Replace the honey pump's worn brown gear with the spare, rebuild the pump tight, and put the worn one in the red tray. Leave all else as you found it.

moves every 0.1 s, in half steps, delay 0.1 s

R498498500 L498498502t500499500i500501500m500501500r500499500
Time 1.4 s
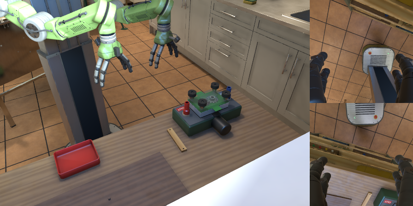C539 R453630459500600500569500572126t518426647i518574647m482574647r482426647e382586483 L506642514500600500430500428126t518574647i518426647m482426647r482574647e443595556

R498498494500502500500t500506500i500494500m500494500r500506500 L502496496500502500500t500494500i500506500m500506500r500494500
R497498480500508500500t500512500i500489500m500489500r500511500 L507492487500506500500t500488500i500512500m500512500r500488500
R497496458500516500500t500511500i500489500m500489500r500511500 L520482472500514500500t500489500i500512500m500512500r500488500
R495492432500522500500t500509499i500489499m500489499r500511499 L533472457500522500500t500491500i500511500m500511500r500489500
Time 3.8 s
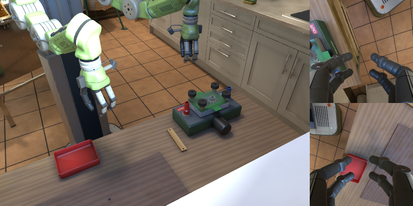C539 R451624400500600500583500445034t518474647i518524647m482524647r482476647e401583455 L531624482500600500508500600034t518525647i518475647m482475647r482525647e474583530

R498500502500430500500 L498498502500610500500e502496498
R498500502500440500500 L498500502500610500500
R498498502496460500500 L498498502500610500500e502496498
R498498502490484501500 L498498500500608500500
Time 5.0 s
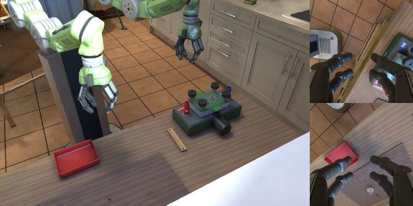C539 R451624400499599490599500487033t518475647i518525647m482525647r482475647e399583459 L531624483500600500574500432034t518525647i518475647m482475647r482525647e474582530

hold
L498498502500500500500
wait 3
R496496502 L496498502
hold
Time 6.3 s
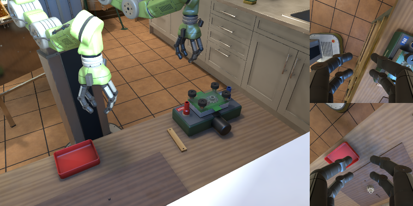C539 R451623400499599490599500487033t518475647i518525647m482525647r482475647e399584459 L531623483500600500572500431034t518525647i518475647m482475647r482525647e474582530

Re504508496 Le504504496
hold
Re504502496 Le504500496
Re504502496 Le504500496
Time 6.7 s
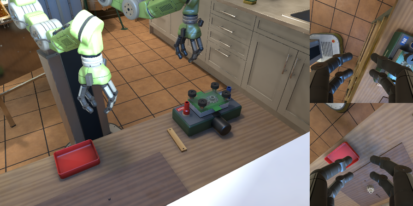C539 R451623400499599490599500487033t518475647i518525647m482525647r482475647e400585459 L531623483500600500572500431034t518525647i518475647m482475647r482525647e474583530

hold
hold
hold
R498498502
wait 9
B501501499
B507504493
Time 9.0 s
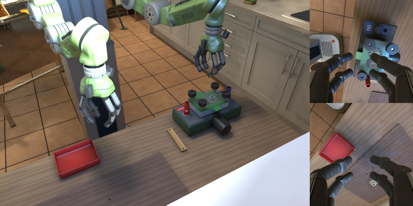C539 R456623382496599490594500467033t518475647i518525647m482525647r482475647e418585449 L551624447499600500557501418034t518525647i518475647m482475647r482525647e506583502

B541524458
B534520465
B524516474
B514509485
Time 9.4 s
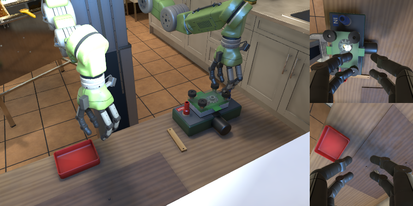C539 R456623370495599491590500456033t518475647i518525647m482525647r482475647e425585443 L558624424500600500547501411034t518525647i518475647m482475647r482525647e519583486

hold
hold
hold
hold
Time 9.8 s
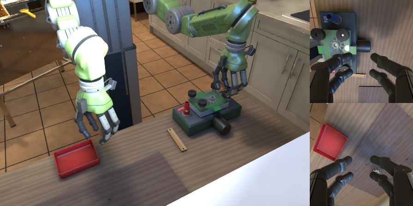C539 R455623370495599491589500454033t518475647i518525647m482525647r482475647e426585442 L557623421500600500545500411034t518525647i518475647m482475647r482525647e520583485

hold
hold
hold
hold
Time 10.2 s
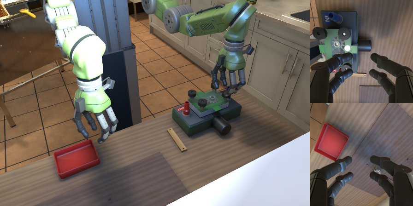C539 R455623369495599491589500454033t518475647i518525647m482525647r482475647e426585442 L558623421500600501545501411034t518525647i518475647m482475647r482525647e520583484

hold
hold
R496500502 L496500502
R500514500e502514496 L500512500e502514496
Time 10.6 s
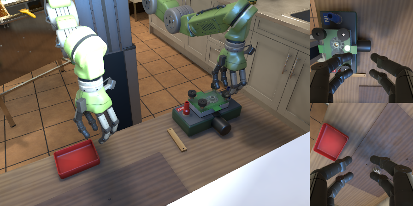C539 R455623370495599491589500455033t518475647i518525647m482525647r482475647e426585442 L557623421500600500545500411034t518525647i518475647m482475647r482525647e520583485

R502530500e502530496 L500530500e502530496
R500540500e502540498 L500542500e502540498
R500538502e500540498 L500540502e502540498
R498530504e502534498 L498528502e502532498
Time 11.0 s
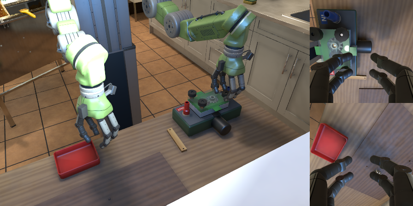C539 R455630369495599491589500454033t518475647i518525647m482525647r482475647e426593442 L558630421500600500545501411034t518525647i518475647m482475647r482525647e520591484

R498514504 L498512504
hold
R498498502
hold
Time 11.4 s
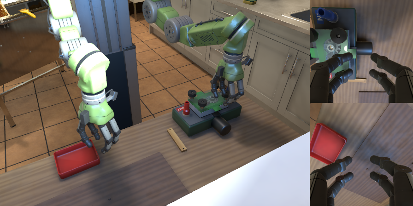C539 R455633370495599491589500455033t518475647i518525647m482525647r482475647e426595442 L558633421500600500545500411034t518525647i518475647m482475647r482525647e520593485

hold
R500500498500492500500t500502500i500498500m500498500r500502500
R498500496502484500500t500504499i500494499m500494499r500506499
R498502494502482498500t500502500i500498500m500498500r500502500
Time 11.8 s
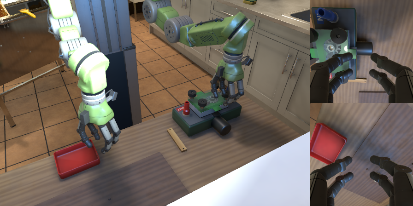C539 R455633369496599491591500458032t518476647i518524647m482524647r482476647e426595441 L558633421500600500545500411034t518525647i518475647m482475647r482525647e520593484

R497502492502480498500
R499502492504476500500
R499502490504470500500
R499502488504466500500i500501500m500501500r500499500
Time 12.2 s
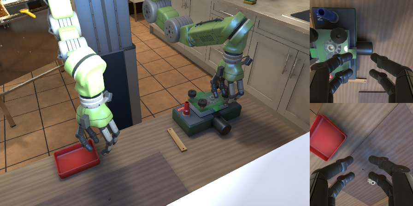C539 R455634367498600493597500474028t518477647i518522647m482522647r482478647e426593439 L558633421500600500545500411034t518525647i518475647m482475647r482525647e520593485

R499502486504464500500
R499502486504464498500
R499504486504464500500
R499504486504462500500
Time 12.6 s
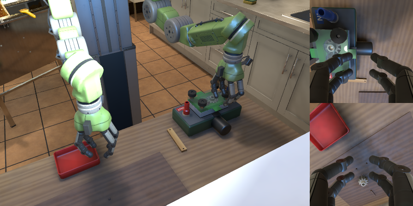C539 R455635364500600496600500501029t518477647i518523647m482523647r482477647e427591435 L558633421500600500545500411034t518525647i518475647m482475647r482525647e520593485

R499502486504462500500
R499502486504464500500
R499502486504464502500
R499504488504464502500
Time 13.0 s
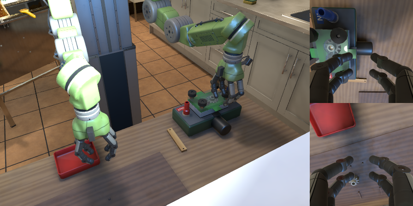C539 R455636360500600500596500529029t518477647i518523647m482523647r482477647e428588431 L558633421500600500545500411034t518525647i518475647m482475647r482525647e520593485

R499504488502462502500
R499502486502462502500
R499502486504464502500 L498498502
R499502486504464504500
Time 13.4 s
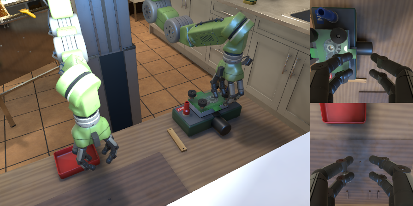C539 R455637357499600503584500554029t518477647i518523647m482523647r482477647e429585426 L558633421500600500545500411034t518525647i518475647m482475647r482525647e520593485

R501502486502462504500
R501502488502462502500
R501502488502464502500
R499504488502464504500
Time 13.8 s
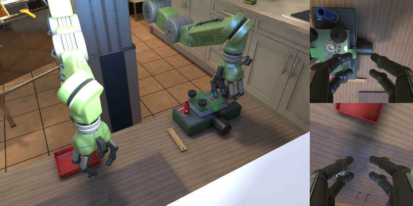C539 R455638353495600505565499576029t518477647i518523647m482523647r482477647e431581422 L558633421500600500545500411034t518525647i518475647m482475647r482525647e520593485

R499502486502464504500
R501502486502464504500
R501502486500462504500
R499504488500462504500
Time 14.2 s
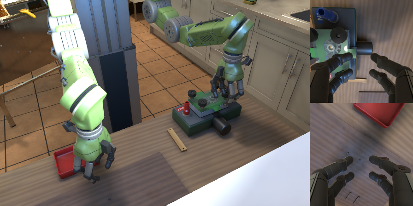C539 R455639350491599505542499591029t518477647i518523647m482523647r482477647e433578419 L558633421500600500545500411034t518525647i518475647m482475647r482525647e520593485

R499502488500464504500
R499502488500464504500
R499502488500466504500
R500502494500478504500
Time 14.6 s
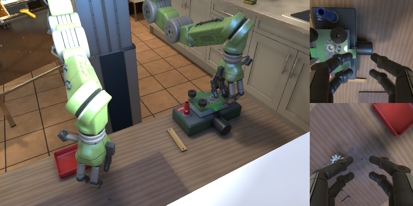C539 R455640347487599503516499599029t518477647i518523647m482523647r482477647e434576417 L558633421500600500545500411034t518525647i518475647m482475647r482525647e520593485

hold
hold
hold
R498500496498484500500e502516496 Le502498496
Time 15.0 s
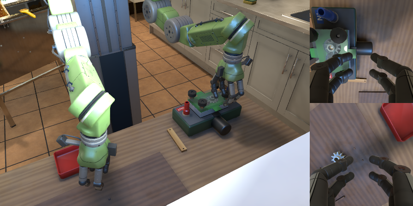C539 R455640346485599502509499600029t518477647i518523647m482523647r482477647e435576417 L558633421500600500545500411034t518525647i518475647m482475647r482525647e520593485

R499502490498470502500
R499504488500464504500
R501502486498462506500
R501502488498462506500
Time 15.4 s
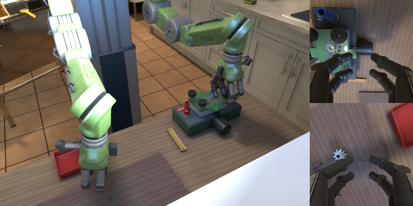C539 R455641343483599498487500599029t518477647i518523647m482523647r482477647e436577416 L558633421500600500545500411034t518525647i518475647m482475647r482525647e520593485

R499502490498464504500
R499502490498464504500
R499504488498462504500
R499502488498462504500
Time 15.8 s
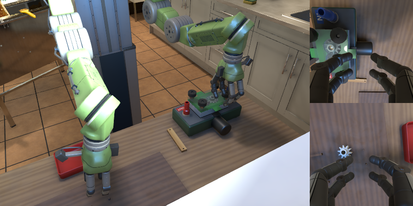C539 R455642340481598492460500592029t518477647i518523647m482523647r482477647e436577416 L558633421500600500545500411034t518525647i518475647m482475647r482525647e520593485

R497502488496464504500
R499504488496464502500
R499504488496462502500
R497502488496462504500
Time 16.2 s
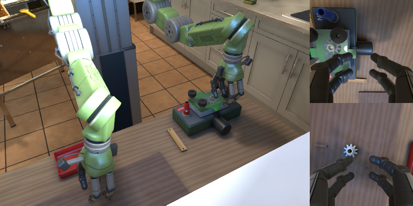C539 R455643336482597485436500577029t518477647i518523647m482523647r482477647e436578417 L558633421500600500545500411034t518525647i518475647m482475647r482525647e520593485

R497502488496464504500
R499504488496464502500
R499502488496464502500
R499502488496462502500
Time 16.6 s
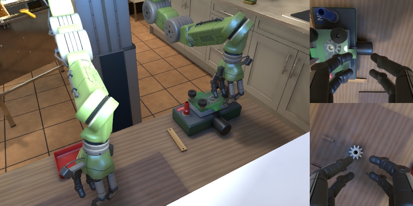C539 R455644333484596478417500556029t518477647i518523647m482523647r482477647e435580418 L558633421500600500545500411034t518525647i518475647m482475647r482525647e520593485

R497504488494462500500
R497504488494464500500
R497502488496464502500
R499502488496462502500
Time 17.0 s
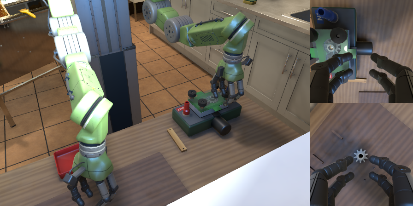C539 R455645329490595471405500531029t518477647i518523647m482523647r482477647e432582420 L558633421500600500545500411034t518525647i518475647m482475647r482525647e520593485

R497504488494462500500
R497504488494464498500
R499502488494464498500
R497502488496466500500
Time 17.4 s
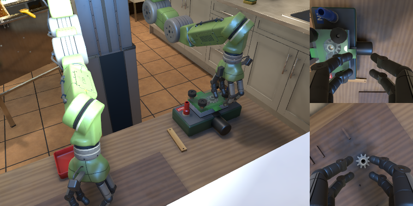C539 R455646326499594466400500504029t518477647i518523647m482523647r482477647e430584421 L558633421500600500545500411034t518525647i518475647m482475647r482525647e520593485

R497502490496468500500
R499502492496474498500
R498502494498480498500
R498500494498482500500
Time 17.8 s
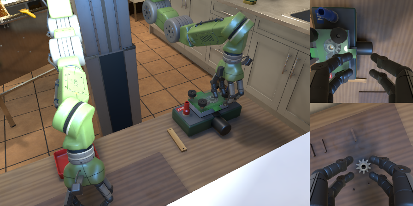C539 R456647323507593464402500482029t518477647i518523647m482523647r482477647e428584420 L558633421500600500545500411034t518525647i518475647m482475647r482525647e520593485

R500500496498482500500
hold
R498498502498496498500
R498498502
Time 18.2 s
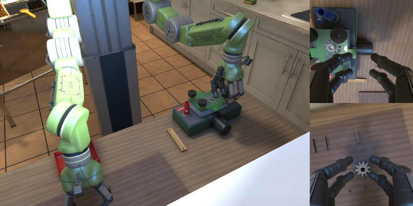C539 R456647322510593464404500472029t518477647i518523647m482523647r482477647e427584419 L558633421500600500545500411034t518525647i518475647m482475647r482525647e520593485

R498498502500500500500
hold
hold
R498510502
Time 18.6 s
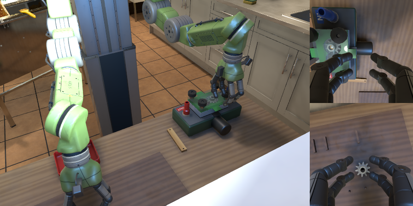C539 R455647322511593464404500472029t518477647i518523647m482523647r482477647e427584419 L558633421500600500545500411034t518525647i518475647m482475647r482525647e520593485

R498520500
R498530500
R498536500
R498536500
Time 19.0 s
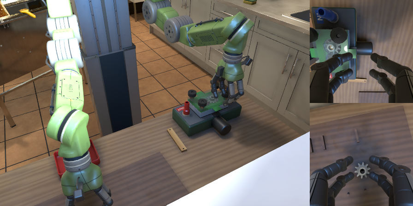C539 R455653322511593464404500472029t518477647i518523647m482523647r482477647e427586418 L558633421500600500545500411034t518525647i518475647m482475647r482525647e520593485

R498532502
R498526502
R500518502
R500510504
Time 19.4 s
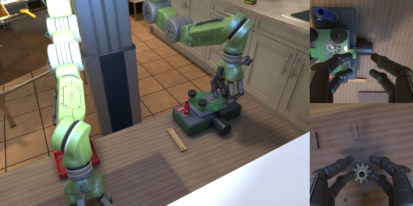C539 R455659321511593464404500472029t518477647i518523647m482523647r482477647e427588417 L558633421500600500545500411034t518525647i518475647m482475647r482525647e520593485

hold
hold
Rt500503500i500497500m500497500r500503500
Rt500505500i500495500m500495500r500505500
Rt500505500i500495500m500495500r500505500
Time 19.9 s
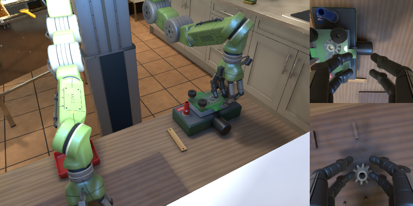C539 R455660322511593464404500472027t518479647i518522647m482522647r482478647e427588418 L558633421500600500545500411034t518525647i518475647m482475647r482525647e520593485

Rt500505500i500495500m500495500r500505500
Rt500502499i500497499m500497499r500503499
Rt500505498i500492497m500492497r500508497
Rt500501500i500499500m500498500r500502500
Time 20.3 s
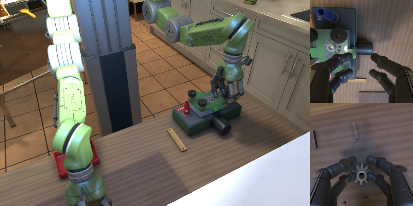C539 R455660322511593464404500472016t518484646i518517646m482517646r482483646e427588418 L558633421500600500545500411034t518525647i518475647m482475647r482525647e520593485

Rt500504499i500495498m500494498r500506498
Rt500505498i500492497m500489496r500511496
Rt500507497i500489496m500487495r500513495
Rt500505498i500492497
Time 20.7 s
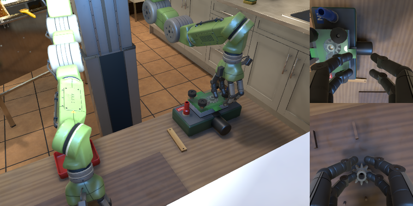C539 R455661322511593464404500472004t518489644i518509643m482516646r482484646e427588418 L558633421500600500545500411034t518525647i518475647m482475647r482525647e520593485

R498496502i500496499
R498486502t500493503i500509504m500499501r500500501
R496474506500504500500
R489470521500514500500r500501501
